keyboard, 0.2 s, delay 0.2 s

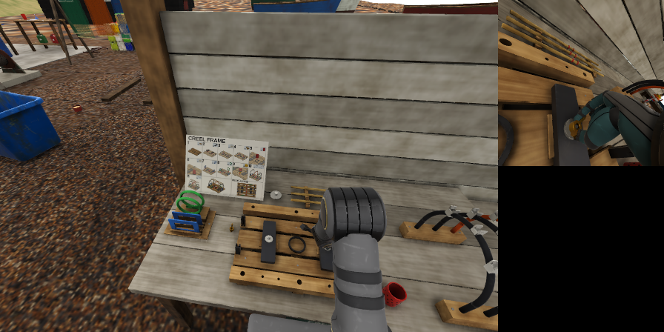R 309 753 409, 0 100 0, 81 0 58, 2, tips 3 29 102, 16 50 105, 5 38 53. Base. Camera 814, 0 65 76, 100 0 0

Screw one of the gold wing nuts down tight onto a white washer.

> z4 thumb 0 -1 0 index 0 2 0
